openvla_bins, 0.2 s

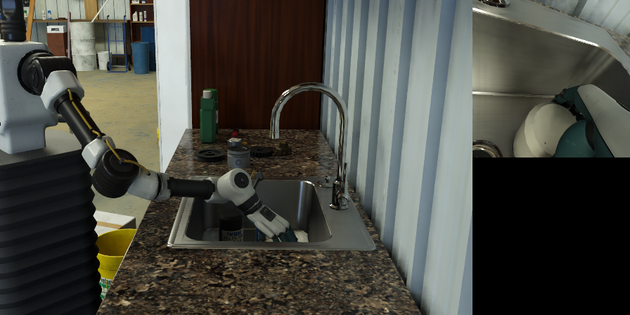R 115 252 1455, 11 88 45, 86 15 -49, 82, tips 15 0 124, 21 96 125, 4 98 125, -13 93 121, -28 93 108. Camera 1485, 0 -96 -29

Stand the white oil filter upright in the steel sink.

128 129 129 128 128 128 179 128 128 128 128 128 128 128 128 128 128 128 128 128 128 128
